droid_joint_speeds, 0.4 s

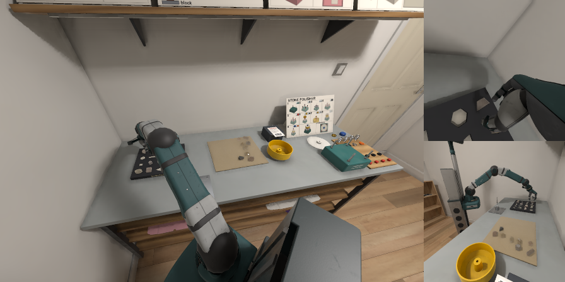R joints 14 50 67 26 1, 774 -159 822, 1 1 -100, 97 -25 1, 24, tips 14 20 125, 15 74 125, 6 43 74. Torso joints 480. Base. Head -51 39. Camera -6 107 1443, 49 -60 -63, -78 -63 0

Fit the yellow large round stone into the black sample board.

[0.30, -0.46, 0.75, -0.28, 0.05, 0.75, 0.000, 0.000, 0.000, 0.000, 0.000, 0.000, 0.000, 0.000, 0.000, 0.000, 0.000, 0.000, 0.000, 0.00, 0.00]
